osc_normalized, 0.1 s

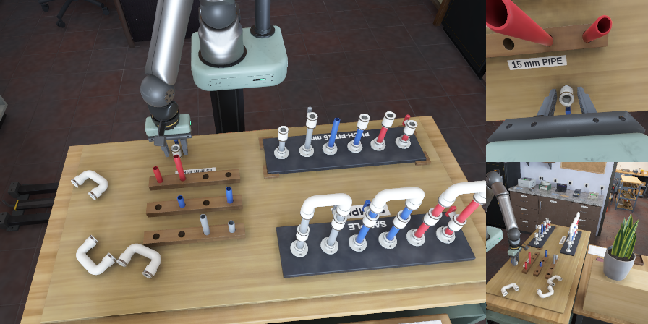R 438 -150 34, 0 0 -100, 0 -100 0, 40. Base. Camera 1077 13 803, -60 2 -80, 8 100 -4

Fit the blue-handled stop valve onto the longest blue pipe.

[0.000, 0.000, 0.000, 0.000, 0.000, 0.000, 1.00, 0.000, 0.000, 0.000]
